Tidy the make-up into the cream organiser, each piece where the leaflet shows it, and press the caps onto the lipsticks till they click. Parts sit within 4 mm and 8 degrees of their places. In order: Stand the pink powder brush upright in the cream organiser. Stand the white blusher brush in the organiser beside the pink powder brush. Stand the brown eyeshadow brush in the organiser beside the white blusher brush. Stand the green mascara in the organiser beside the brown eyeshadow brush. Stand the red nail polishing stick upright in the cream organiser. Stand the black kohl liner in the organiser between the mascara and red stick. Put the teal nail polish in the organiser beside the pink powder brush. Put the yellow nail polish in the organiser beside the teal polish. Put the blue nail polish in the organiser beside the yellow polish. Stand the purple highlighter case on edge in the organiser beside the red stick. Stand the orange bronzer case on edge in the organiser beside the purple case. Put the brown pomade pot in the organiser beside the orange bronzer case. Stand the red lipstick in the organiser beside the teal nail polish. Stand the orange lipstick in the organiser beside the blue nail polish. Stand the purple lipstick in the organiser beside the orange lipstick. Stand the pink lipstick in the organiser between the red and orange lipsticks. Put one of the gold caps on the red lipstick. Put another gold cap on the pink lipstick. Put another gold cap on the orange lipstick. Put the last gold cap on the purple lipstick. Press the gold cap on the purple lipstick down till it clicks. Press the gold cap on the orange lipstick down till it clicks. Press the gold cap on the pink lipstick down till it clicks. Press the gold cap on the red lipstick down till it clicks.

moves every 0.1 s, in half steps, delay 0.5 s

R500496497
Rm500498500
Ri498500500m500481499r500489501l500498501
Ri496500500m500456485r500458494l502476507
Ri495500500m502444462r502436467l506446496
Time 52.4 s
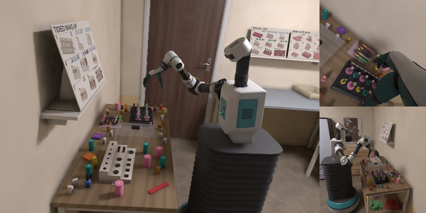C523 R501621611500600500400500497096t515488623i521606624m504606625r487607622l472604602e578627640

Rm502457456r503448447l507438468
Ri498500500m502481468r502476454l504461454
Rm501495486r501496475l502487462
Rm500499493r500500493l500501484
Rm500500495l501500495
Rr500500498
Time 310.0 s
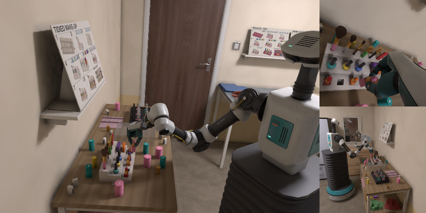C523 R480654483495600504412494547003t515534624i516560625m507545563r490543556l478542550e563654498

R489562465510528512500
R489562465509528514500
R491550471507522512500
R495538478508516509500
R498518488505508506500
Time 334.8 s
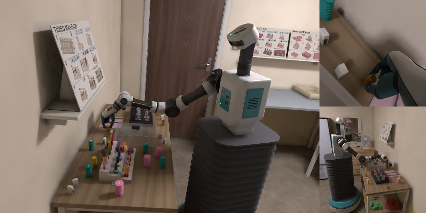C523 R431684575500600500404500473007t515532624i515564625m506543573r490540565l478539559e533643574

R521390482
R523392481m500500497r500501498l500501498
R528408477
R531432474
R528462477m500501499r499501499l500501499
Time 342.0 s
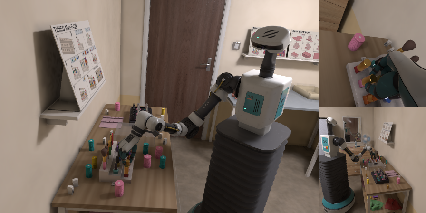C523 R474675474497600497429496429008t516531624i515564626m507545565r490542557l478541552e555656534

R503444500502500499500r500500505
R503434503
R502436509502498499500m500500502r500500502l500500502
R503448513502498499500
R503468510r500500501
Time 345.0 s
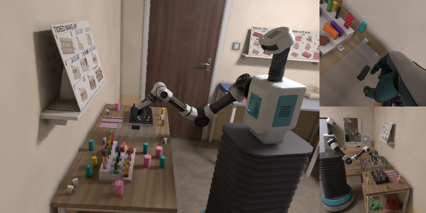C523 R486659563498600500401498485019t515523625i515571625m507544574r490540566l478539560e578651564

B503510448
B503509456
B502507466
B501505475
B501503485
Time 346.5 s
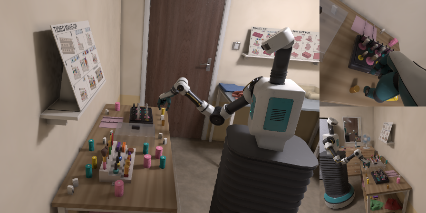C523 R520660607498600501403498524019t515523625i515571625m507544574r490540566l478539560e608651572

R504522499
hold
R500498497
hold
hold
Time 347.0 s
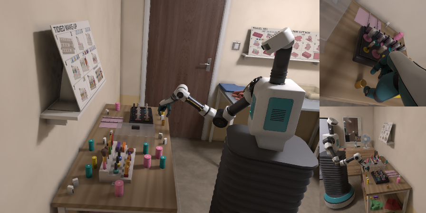C523 R522674608499600500403500525019t515523625i515571625m507543574r490540566l478539560e613655571

hold
R502518499500498497500
R502538499
R502544499
R502532499
R502516499
hold
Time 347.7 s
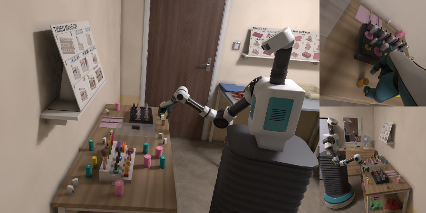C523 R522676608499600500403499525019t515523625i515571625m507543574r490540566l478539560e614655571

hold
Rt500505500i500495500
hold
Rt500505500i500495500
Rt500505500i500495500
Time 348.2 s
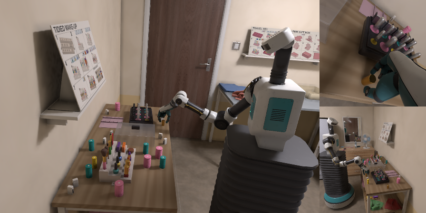C523 R522684609501600500403501524019t515523625i515571625m507543574r490540566l478539560e614656569

Rt500505500i500495500
Ri500495500
Rt500501499i500498499
Rt500505498i501494498m500500499r500500499l501500499
R502492499t500507498i501492498m500500497r500500497l501500497
R502470499i501493498
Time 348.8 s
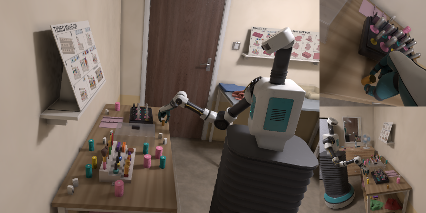C523 R522684609501600500403501524009t516530625i516564626m507544574r490540566l478539560e614656569

R500442497m500500497r500500497
R498414494t501507498m500500497r500500497l501500497
R495400491m500500497
R491406489
R490426485m500500497r500501497l500501498
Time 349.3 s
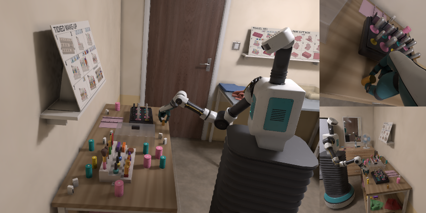C523 R523683609501600500403501524007t515531624i515562625m507544572r490540564l479539557e614656569

R493460488
R498480494
Rm500500497r500501499l500501499
hold
hold
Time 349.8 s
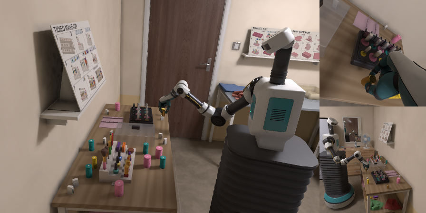C523 R521662607501600500403500524007t516531624i516562625m507544568r490540560l479539554e608651572

hold
hold
R502498499
hold
hold
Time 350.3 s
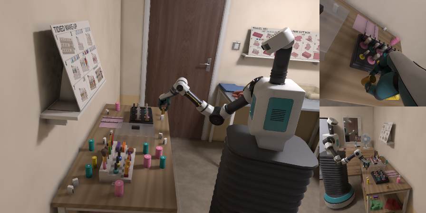C523 R520660606501600500403501524007t516531624i516562625m507544564r490541558l479541552e606651572

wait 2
B500505507
B500513521
R499496493 B500522536
B500530549
B500537560
B499542570
B499545575
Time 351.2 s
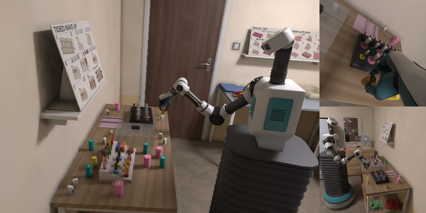C523 R520661606501600500403501524007t516531624i516562625m507544564r490541558l479541552e606651571

B499546577
B499545575
B499542569
B499537561
B499529549
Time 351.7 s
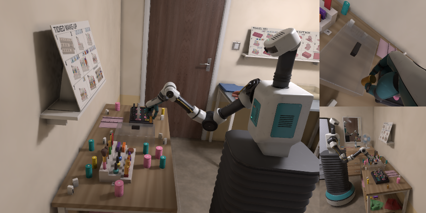C523 R494661559501600500400501503007t516531624i516562625m507544564r490541558l479541552e583651540

B500521536
B500512521
hold
hold
hold
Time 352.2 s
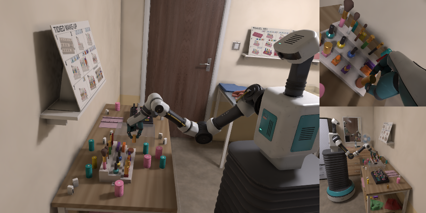C523 R478660505501600501402501480007t516531624i516562625m507544564r490541558l479541552e570651511

hold
hold
R500500482
R497506474500500503500
R497518474
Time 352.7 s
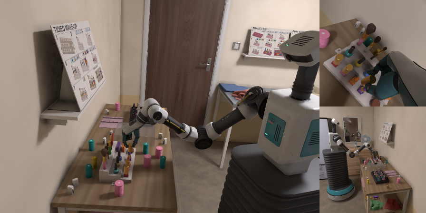C523 R475661488501600500404501473007t516531624i516562625m507544564r490541558l479541552e567651501

R499524483
R501518489
R502504496501502502500
hold
hold
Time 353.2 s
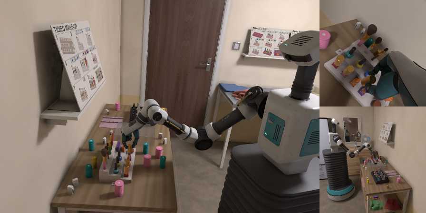C523 R474662485500600500404500473007t516531624i516562625m507544564r490541558l479541552e567652497

hold
hold
hold
R502500499
R500502500
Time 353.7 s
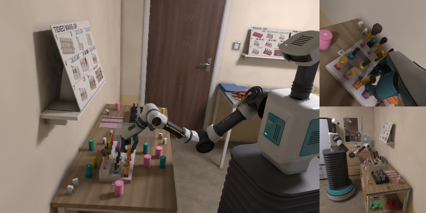C523 R474665484499600501403499474007t516531624i516562625m507544564r490541558l479541552e568653496

R500506500
R500508500
R503510500
R504510499
R503508497
R502508499
R502510499
R502510499
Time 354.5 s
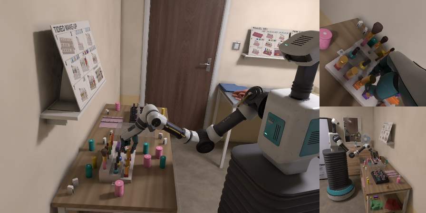C523 R474667484499600501403499474007t516531624i516562625m507544564r490541558l479541552e569653496

R503508497
R503508497
R503508497
R502508499
R503508500
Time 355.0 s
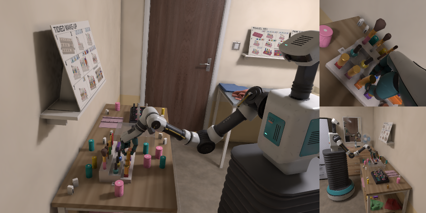C523 R474670484499600501403499474007t516531624i516562625m507544564r490541558l479541552e570654496

R503510500
R502508499
hold
hold
hold
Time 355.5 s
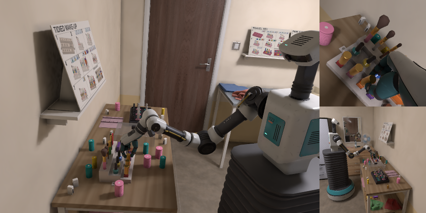C523 R474673484499600501403499474007t516531624i516562625m507544564r490541558l479541552e571655495

Rt500504499i500496499
R502496499t500501500i500499500
Rt500498500i500502500
R503494497t500496500i500504500
R504494499t500494500i500507500m500500502r500500501l500500501
R503490500t500494500m500501504r500500503l500499504
R503480500t500497500m499500506r500500504l500499503
R502468499m499500506r500500504
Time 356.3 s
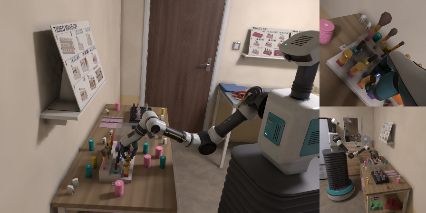C523 R474675484499600501403499474008t515530624i515562625m507544564r490541558l479541552e571655495

R503452500497502500500m499499505r500500503l500500502
R505444503493504498500
R506444508492506499500m500500502r500500502
R508458509492508499500m500500502l500500502
R507474505494506500500
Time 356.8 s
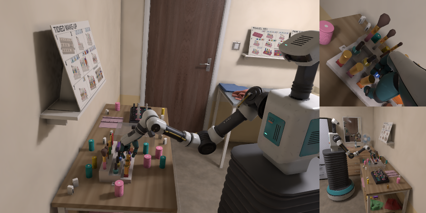C523 R474673484499600501403499474018t515524624i515570625m506544569r490541561l478540556e571655496

Rr500499501
hold
Rr500499501
Rl501499501
B500499500
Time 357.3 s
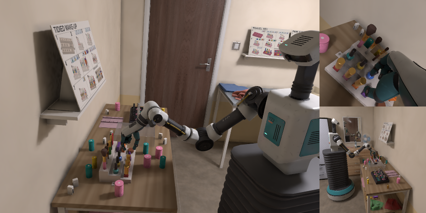C523 R475662486500600495402499479018t515524624i515570625m506543574r490541565l478540558e568652500

B500495499
B500490498
B501485496
B501480495
B501474494
B500469493
B501465491
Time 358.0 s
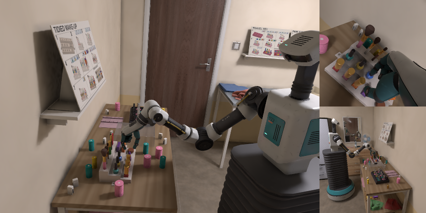C523 R475661487500600495402499479018t515524624i515570625m506543574r490540566l479539560e568652502

B501461490
B501457490
B501453489
B501449488
B501446487
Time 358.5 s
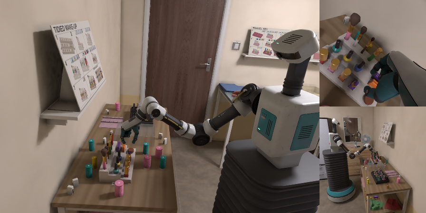C523 R472662502500600495402499481018t515524624i515570625m506543574r490540566l479539560e565652517

B501444486
B501442485
B501439485
B502438485
B502438485
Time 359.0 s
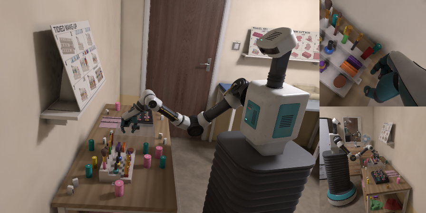C523 R468662529500600495401499485018t515524624i515570625m506543574r490540566l479539560e562652537

B501438485
B501437485
B501437485
B501438485
B501439485
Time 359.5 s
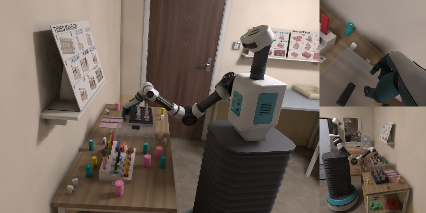C523 R465662571499600495400499490018t515524624i515570625m506543574r490540566l479539560e559652578

B501441486
B501443486
B501447487
B502450488
B502453489
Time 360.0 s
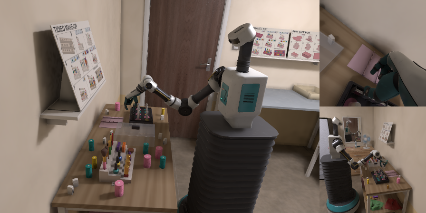C523 R463662611499600495400499496018t515524624i515570625m506543574r490540566l479539560e558652612

B501457489
B500461490
B501466492
B501470493
B501475494
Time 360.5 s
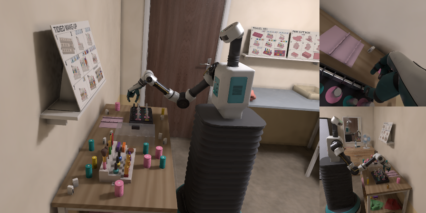C523 R464662646499600495400499501018t515524624i515570625m506543574r490540566l479539560e558652642

B500480495
B500486496
B500491498
B501496499
hold
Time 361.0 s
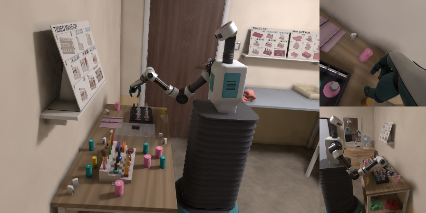C523 R465662669499600495400499504018t515524624i515570625m506543574r490540566l479539560e559652661

hold
hold
hold
hold
hold
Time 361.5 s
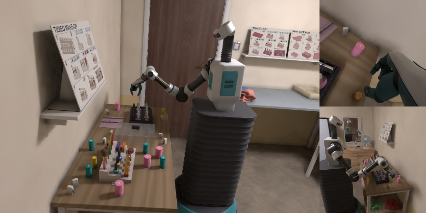C523 R466662676499600495400499505018t515524624i515570625m506543574r490540566l479539560e559652665

hold
R510510502493506501500
R518526509486512502500
R526544515480520501500
R530548517477522504500
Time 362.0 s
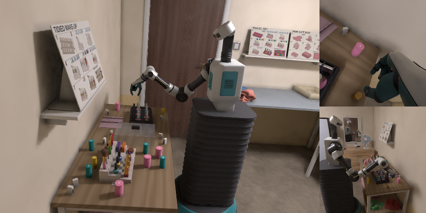C523 R466662676499600495400499505018t515524624i515570625m506543574r490540566l479539560e559652666

R527548514478522502500
R522538510483516501500
R513522503490510501500
R506508500
hold
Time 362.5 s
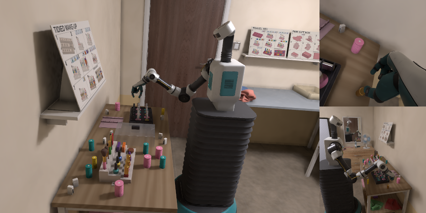C523 R469668678497599485401499514018t515524624i515570625m506543574r490540566l479539560e565654670

hold
hold
R502518499
R502538499500500503500
R503546497
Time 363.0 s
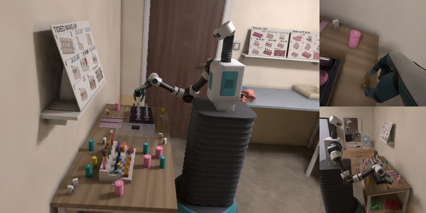C523 R472675680494597475403500524018t515524624i515570625m506543574r490540566l479539560e574656675

R502532499
R502516499
hold
hold
hold
Rt500504500i500495500
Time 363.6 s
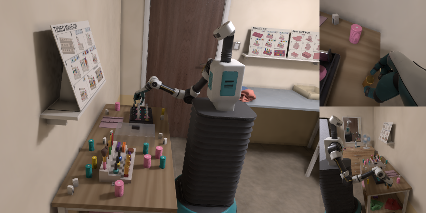C523 R472683680493597475403499524018t515524624i515570625m506543574r490540566l479539560e576657673

hold
Rt500504500i500495500
Rt500503500i500495500
Rt500503500i500495500
Rt500503500i500494500
Rt499504500i500494500
Rt500502500i500496499
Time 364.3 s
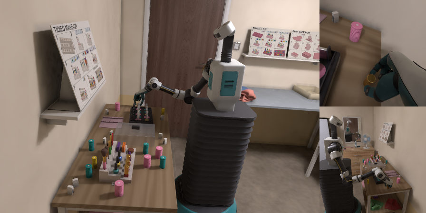C523 R472684680493597475403499524013t515527624i516566626m506543574r490540566l479539560e576658673

Rt500507498i501493497m500500497r500500497l500500498
Rt501507498
R503484497t501510498i501491498m500500497l501500497
R503458497m500500497r500500497l501501497
R500428497m500500497
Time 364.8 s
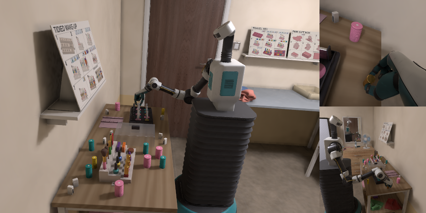C523 R472684680493597475403499524008t515529625i515561626m506543574r490540566l479539560e576658673

R499406498t501508498m500500497r500500497l500500498
R499402498m500500497r500500497l500500498
R497414500
R497442500m500500497r499501498l500501498
R500470500
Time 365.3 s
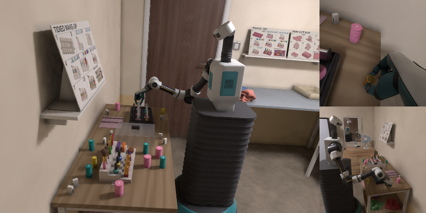C523 R472680680493597475403499524007t515530625i515561626m506543570r490540562l479539556e575656675

hold
Rm500501499r500502499l500501499
hold
hold
B500504506
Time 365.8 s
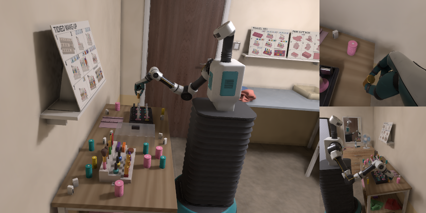C523 R471662680493597475403499524007t515530625i515560626m506544567r490540559l479540553e570652678

B500510516
R500496494 B499518529
B499525541
B498532551
B498537561
B497542569
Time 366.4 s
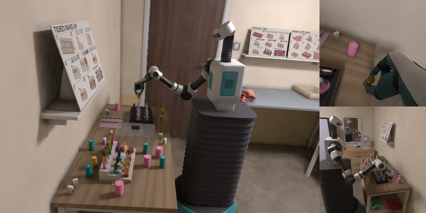C523 R470661677494596474403499522008t515530625i515560626m506545565r490542557l478541552e568652676

B496545574
B496548578
B496550582
B496551583
B495550582
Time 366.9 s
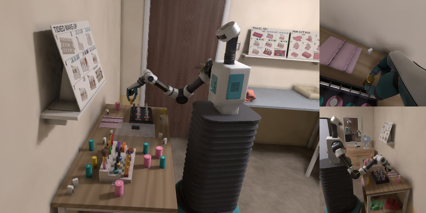C523 R458661630499597474400499503008t515530625i515560626m506545565r490542557l478541552e555652649

B496547578
B496543571
B497540565
B498535557
B499529547
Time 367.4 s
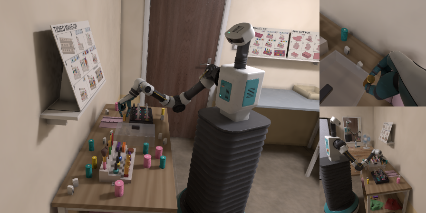C523 R457661567505597475403499477008t515530625i515560626m506545565r490542557l478541552e546652615

B499522536
B499514524
B499507511
hold
hold
